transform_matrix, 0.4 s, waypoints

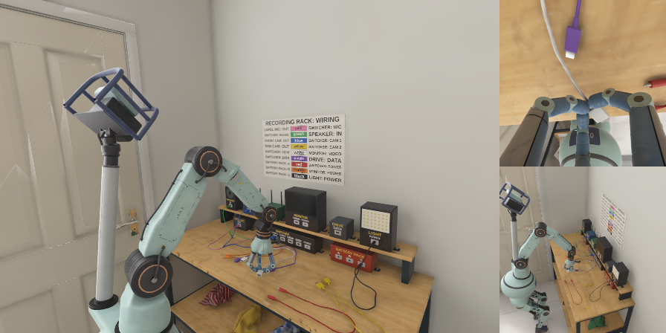R 389 -69 37, -13 8 -99, -66 -75 3, 5, tips 0 1 131, 15 9 131, -11 6 130. Base. Camera -327 -722 628, 72 68 -15, 68 -73 -5
matrix: 0.742 -0.658 -0.130 0.389 -0.654 -0.752 0.079 -0.069 -0.150 0.026 -0.988 0.037; gripper: 0.005; thumb: 0.000 0.001 0.131; index: 0.015 0.009 0.131; middle: -0.011 0.006 0.130
base: 0.000 0.000 0.000

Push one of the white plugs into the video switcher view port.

matrix: 0.741 -0.658 -0.131 0.389 -0.654 -0.752 0.079 -0.069 -0.151 0.027 -0.988 0.009; gripper: 0.000; thumb: 0.000 0.005 0.128; index: 0.008 0.005 0.127; middle: -0.006 0.004 0.128
